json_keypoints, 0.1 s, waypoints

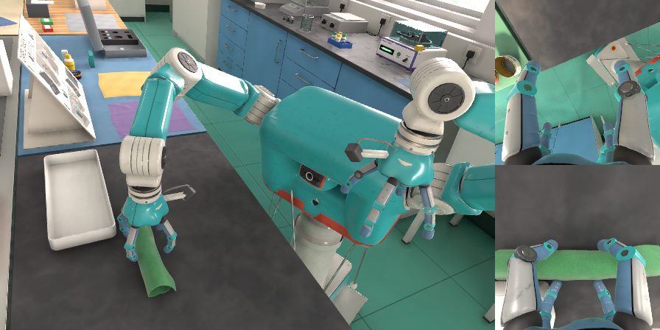R 594 -138 33, 0 -1 -100, 93 37 0, 79, tips 0 -46 124, 46 0 124, 0 47 123, -46 0 123. L 377 228 241, 0 0 -100, 0 -100 0, 126, tips 0 73 123, 73 0 123, 0 -73 123, -73 0 123. Base. Camera 890 309 605, -66 -49 -57, -65 75 12
{"right": {"points": [593.7, -137.0, 152.6, 547.9, -156.2, 32.6, 640.4, -119.8, 32.7], "thumb": [0.0, -46.2, 123.6], "index": [46.3, 0.0, 123.6], "middle": [0.0, 46.6, 123.1], "ring": [-46.5, 0.0, 123.1]}, "left": {"points": [377.2, 227.6, 360.6, 377.4, 154.6, 240.6, 377.3, 300.7, 240.7], "thumb": [0.0, 72.7, 123.1], "index": [72.8, 0.0, 123.1], "middle": [0.0, -72.8, 123.1], "ring": [-72.8, 0.0, 123.1]}, "base": [0.0, 0.0, 0.000]}

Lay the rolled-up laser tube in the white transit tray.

{"right": {"points": [593.2, -137.6, 141.5, 547.3, -155.6, 21.4, 640.1, -120.3, 21.7], "thumb": [0.0, -46.4, 123.6], "index": [46.7, 0.0, 123.6], "middle": [0.0, 46.9, 123.1], "ring": [-46.8, 0.0, 123.1]}, "left": {"points": [376.7, 228.1, 361.4, 376.7, 155.0, 241.4, 376.6, 301.1, 241.4]}, "base": [-0.9, 0.0, 0.000]}
